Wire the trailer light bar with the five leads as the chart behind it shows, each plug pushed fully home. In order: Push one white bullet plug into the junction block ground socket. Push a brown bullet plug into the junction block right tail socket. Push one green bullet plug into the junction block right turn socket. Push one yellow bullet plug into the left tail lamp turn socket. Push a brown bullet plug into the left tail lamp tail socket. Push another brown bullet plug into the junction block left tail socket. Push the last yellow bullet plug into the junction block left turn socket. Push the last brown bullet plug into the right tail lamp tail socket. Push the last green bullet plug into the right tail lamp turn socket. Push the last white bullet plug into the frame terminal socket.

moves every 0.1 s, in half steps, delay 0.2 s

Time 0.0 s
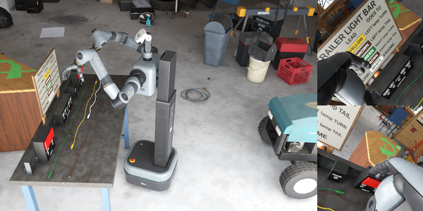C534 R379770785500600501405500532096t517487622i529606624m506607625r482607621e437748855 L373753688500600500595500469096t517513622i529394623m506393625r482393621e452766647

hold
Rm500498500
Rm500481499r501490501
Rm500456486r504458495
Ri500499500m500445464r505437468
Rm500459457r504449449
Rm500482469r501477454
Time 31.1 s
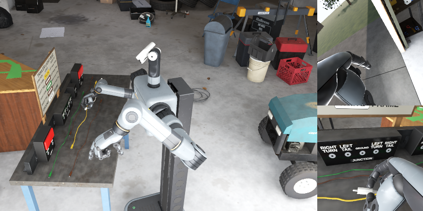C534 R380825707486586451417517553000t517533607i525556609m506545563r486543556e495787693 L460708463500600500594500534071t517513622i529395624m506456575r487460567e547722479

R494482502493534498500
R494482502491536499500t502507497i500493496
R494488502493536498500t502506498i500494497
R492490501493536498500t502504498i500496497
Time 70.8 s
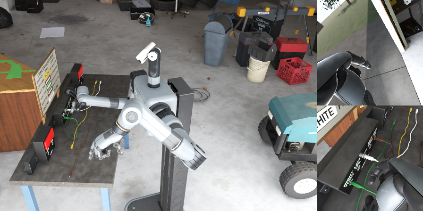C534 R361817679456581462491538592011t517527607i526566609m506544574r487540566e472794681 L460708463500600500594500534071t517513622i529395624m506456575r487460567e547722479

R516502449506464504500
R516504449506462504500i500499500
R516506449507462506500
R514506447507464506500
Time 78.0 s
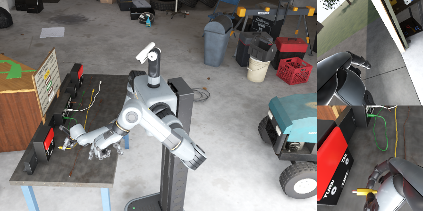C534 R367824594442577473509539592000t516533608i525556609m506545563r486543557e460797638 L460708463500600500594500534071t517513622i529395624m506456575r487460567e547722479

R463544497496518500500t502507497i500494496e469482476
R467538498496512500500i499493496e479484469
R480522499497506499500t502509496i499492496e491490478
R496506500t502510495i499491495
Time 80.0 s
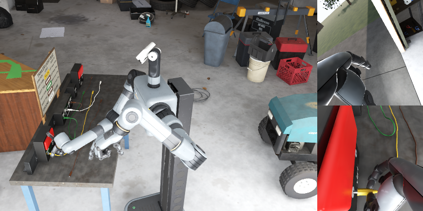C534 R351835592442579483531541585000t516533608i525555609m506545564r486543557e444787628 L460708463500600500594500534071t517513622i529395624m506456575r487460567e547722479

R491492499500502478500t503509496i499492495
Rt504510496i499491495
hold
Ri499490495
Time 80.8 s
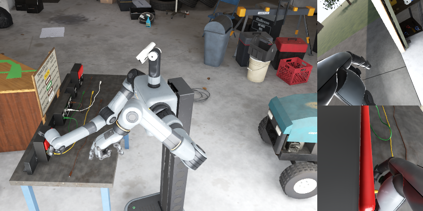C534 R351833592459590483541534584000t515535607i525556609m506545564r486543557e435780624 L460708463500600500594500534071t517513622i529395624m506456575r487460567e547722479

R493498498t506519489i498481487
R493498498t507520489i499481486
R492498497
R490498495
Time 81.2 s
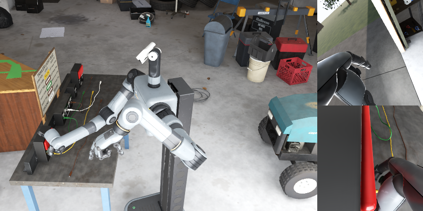C534 R350833592459590483541534584000t514535607i525555609m506545564r486543557e435780624 L460708463500600500594500534071t517513622i529395624m506456575r487460567e547722479

R485498495
R483496496
R481496497
R479498495
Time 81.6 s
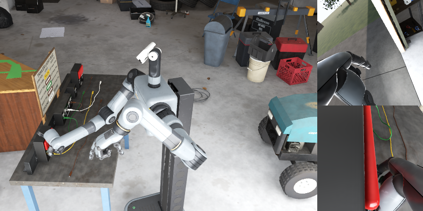C534 R350833592460590484542534584000t514536607i525556609m506545564r486543557e434779623 L460708463500600500594500534071t517513622i529395624m506456575r487460567e547722479

R477498496
R481496497
R481494497t507518490m500500499
R481498495
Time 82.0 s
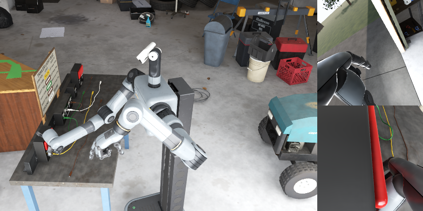C534 R348833591460590484542534584000t513537606i525556609m506545564r486543557e433777622 L460708463500600500594500534071t517513622i529395624m506456575r487460567e547722479

R481504495
R483502496
R484500498
hold
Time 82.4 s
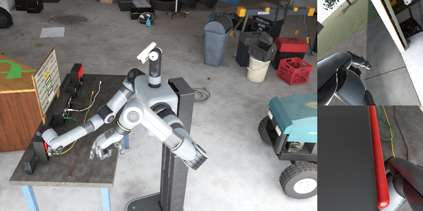C534 R348833592459590484542534584000t512538606i525557609m506545563r486543557e432776622 L461708463499600500594501534071t517513622i529395624m506456575r487460567e547722479

hold
hold
R490498497
R495498498
R500500500
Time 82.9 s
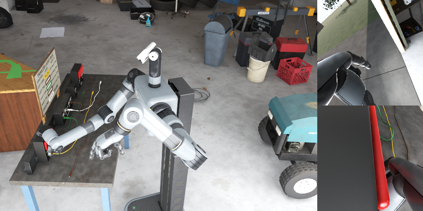C534 R348833592460590484542534584000t512538606i525557609m506545563r486543557e433777622 L461708463500600500594501534071t517513622i529395624m506456575r487460567e547722479

R504500500t506513493i499484490
R504500500t502505498i500494497
R503500501t499500500i500501500
Rt499499500
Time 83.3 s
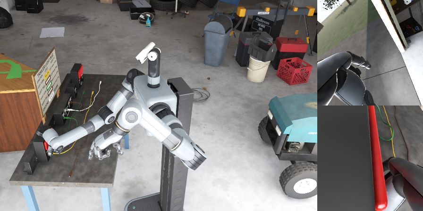C534 R348833592459590483541534584000t513537607i525556609m506545563r486543557e434778623 L460708463500600500594500534071t517513622i529395624m506456575r487460567e547722479

R501498502t500498500i500502500
R508488503501496502500t500498499i500502499
R515476505500490504500
R517468504498486507500t502493500i501507500m500499503r500499503
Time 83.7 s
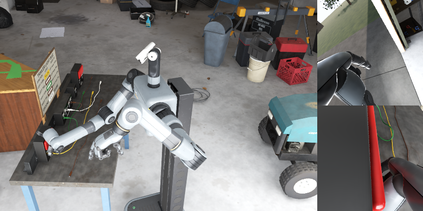C534 R349833592459590483541534584000t512535607i525558610m506545563r486543557e434779623 L460708463500600500594500534071t517513622i529395624m506456575r487460567e547722479

R519464504499484509500t503493501m500498507r500499505
R524460501499478513500t504494501m500499508r500499505
R530460499498472516500m500500507r500499505
R531464497500468515500m500501505r500499505e535532544
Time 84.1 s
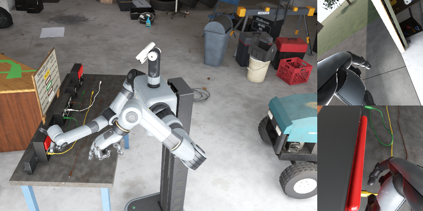C534 R352826593457588479531537588008t514530607i526564609m506544566r487542559e439785628 L460708463500600500594500534071t517513622i529395624m506456575r487460567e547722479

R529470493501466513500t501499500r500499504e528524543
R527480487502466510500m500500502e523518536
R526490483505466507500e519514531
R527498481506464504500e515510528
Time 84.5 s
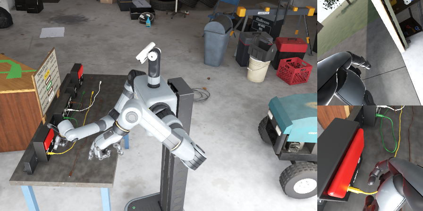C534 R359818591454582468505539592011t516527607i526566609m506544574r487541566e447792637 L460708463500600500594500534071t517513622i529395624m506456575r487460567e547722479

R526502479508464503500e514508529
R524502480508464503500e504504533
R524502480506464504500e499502537
R526504479506464504500e500502534
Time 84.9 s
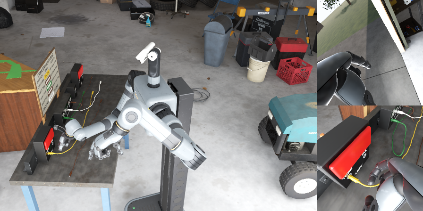C534 R365817587460582460479534591011t517527607i526566609m506544575r487541566e451794644 L460708463500600500594500534071t517513622i529395624m506456575r487460567e547722479

R526506479506464504500
R525510477508464503500
R525510477508464503500
R527514476506464504500
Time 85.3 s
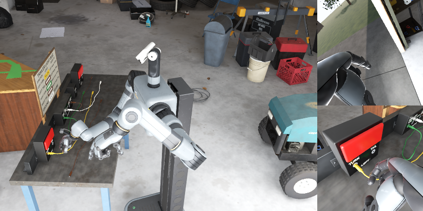C534 R371818582469584455453528584011t517527607i526566609m506544575r487541566e451795651 L460708463500600500594500534071t517513622i529395624m506456575r487460567e547722479

R527516476506466504500
R527516476506466504500
R528518474506464504500e495494526
R528522474506464504500
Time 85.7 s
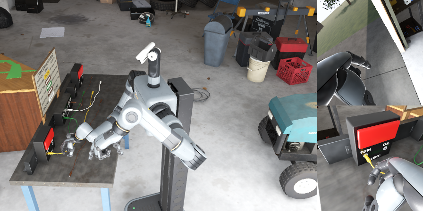C534 R377821577479586453432522570011t517527607i526566609m506544575r487541566e452795656 L460708463500600500594500534071t517513622i529395624m506456575r487460567e547722479

R527524475506466504500
R522540474506468504500
R513556473505472502500
R504560477503482501500
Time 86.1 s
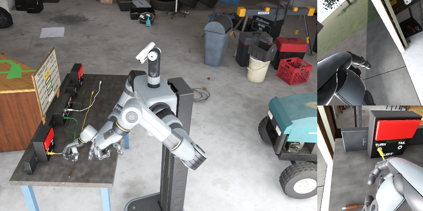C534 R384826571489588453415516550011t517527607i526566609m506544575r487541566e451794661 L460708463500600500594500534071t517513622i529395624m506456575r487460567e547722479

R499552481501488502500e493498494
R498532490
R499510498
R503500501500500500500
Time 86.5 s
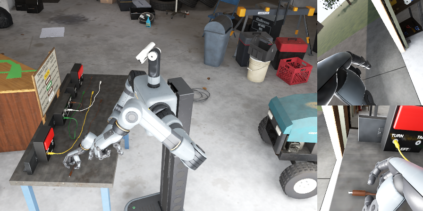C534 R385838566495589455408513537011t517527607i526566609m506544575r487541566e450793661 L460708463500600500594500534071t517513622i529395624m506456575r487460567e547722479

hold
hold
hold
R493506494500496500500
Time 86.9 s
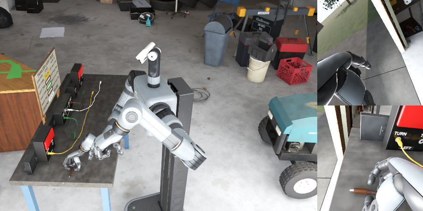C534 R386840566495589455408513536011t517527607i526566609m506544575r487541566e450793661 L460708463500600500594500534071t517513622i529395624m506456575r487460567e547722479

R491514488502494499500
R493518488501496497500
R497518493500496500500
R497516499500498500500
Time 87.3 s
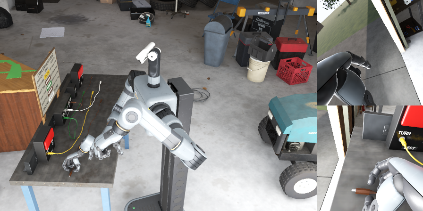C534 R384842564496589455407513534011t517527607i526566609m506544575r487541566e449793660 L460708463500600500594500534071t517513622i529395624m506456575r487460567e547722479

R500512500
hold
hold
Rt501502501i500497500
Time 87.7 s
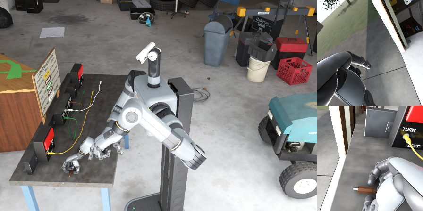C534 R384844564497589455406513533011t517527607i526566609m506544575r487541566e449793658 L460708463500600500594500534071t517513622i529395624m506456575r487460567e547722479

Rt500504501i499495500
Rt500504500
Rt500503500i500495500
Rt500502500i499495500
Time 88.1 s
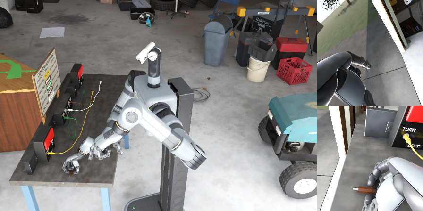C534 R384844564497589455406513533007t517529608i525562609m506544575r487541566e449793658 L460708463500600500594500534071t517513622i529395624m506456575r487460567e547722479

Rt500502500i499495500
Rt500502500i500495500
Rt500499500i500499500
Rt501504498i500495497m500500499r500500499
